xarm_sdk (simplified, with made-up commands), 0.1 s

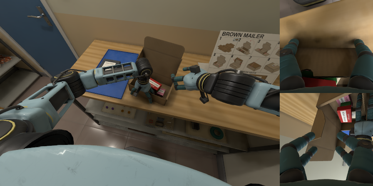R 462 -84 1077, 68 37 -63, -62 75 -22, 45, tips 19 -31 131, 19 30 131, -19 30 131, -19 -30 131. L 451 82 874, -2 1 -100, 25 97 0, 112, tips 18 66 131, 19 -66 131, -19 -67 131, -19 67 131. Base. Head 14 57. Camera 115 15 1428, 53 13 -84, 24 -97 0
right.set_servo_cartesian([462.3, -83.9, 1076.5, -160.6, 47.8, -126.1])
right.set_gripper_position(339)
right.move_thumb(18.6, -31.0, 130.9)
right.move_index(18.6, 29.8, 130.6)
right.move_middle(-18.6, 29.8, 130.6)
right.move_ring(-18.6, -29.5, 130.8)
left.set_servo_cartesian([451.2, 81.7, 873.8, 180.0, -1.3, 165.7])
left.set_gripper_position(850)
left.move_thumb(18.4, 66.1, 131.3)
left.move_index(18.6, -65.9, 131.2)
left.move_middle(-18.6, -66.7, 130.5)
left.move_ring(-18.6, 67.4, 130.8)
base.move(0.0, 0.0, 0.0)
head.move(13.7, 57.3)

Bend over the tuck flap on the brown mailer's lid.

right.set_servo_cartesian([497.2, -78.7, 1122.2, -154.3, 33.1, -112.9])
right.set_gripper_position(301)
right.move_thumb(18.6, -29.0, 130.9)
right.move_index(18.6, 28.8, 130.6)
right.move_middle(-18.6, 28.8, 130.6)
right.move_ring(-18.6, -28.6, 130.8)
left.set_servo_cartesian([450.3, 82.9, 860.7, 179.8, -3.0, 165.7])
left.move_thumb(18.4, 65.9, 131.3)
left.move_index(18.6, -65.8, 131.3)
left.move_middle(-18.6, -54.8, 135.5)
left.move_ring(-18.6, 50.2, 136.4)
base.move(0.1, -0.1, 0.0)
